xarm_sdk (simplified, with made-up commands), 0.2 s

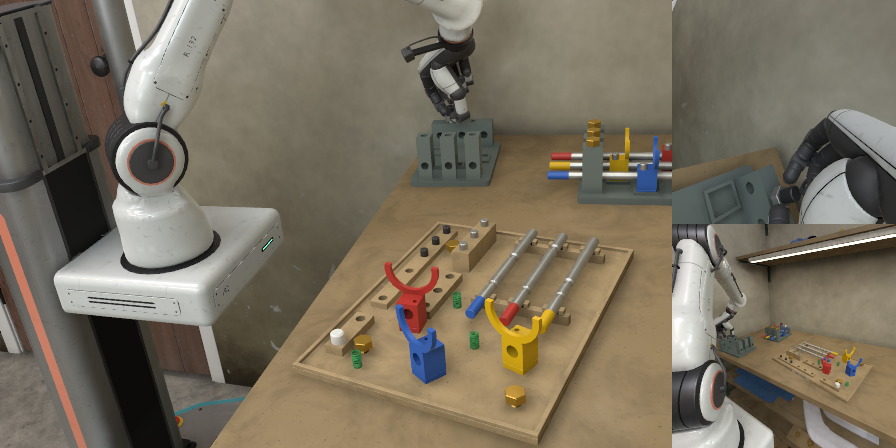R 443 519 70, 18 12 -98, -61 80 -1, 15, tips 25 41 155, 24 92 157, 9 62 105, -14 57 94, -31 55 85. Base. Camera 766 -903 541, -36 83 -42, 93 34 -13
arm.set_servo_cartesian([443.0, 518.8, 69.8, -179.3, 12.5, -142.5])
arm.set_gripper_position(92)
arm.move_thumb(24.8, 41.1, 155.0)
arm.move_index(24.2, 92.4, 156.9)
arm.move_middle(9.2, 62.0, 104.9)
arm.move_ring(-14.0, 56.8, 93.8)
arm.move_little(-30.5, 55.4, 84.8)
base.move(0.0, 0.0, 0.0)

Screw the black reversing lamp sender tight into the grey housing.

arm.set_servo_cartesian([442.3, 519.7, 68.5, -179.8, 11.4, -123.6])
arm.set_gripper_position(93)
arm.move_thumb(24.7, 41.2, 155.0)
arm.move_index(24.0, 92.6, 156.7)
arm.move_middle(9.1, 62.2, 104.8)
arm.move_ring(-14.0, 56.7, 93.8)
arm.move_little(-30.3, 55.5, 84.8)
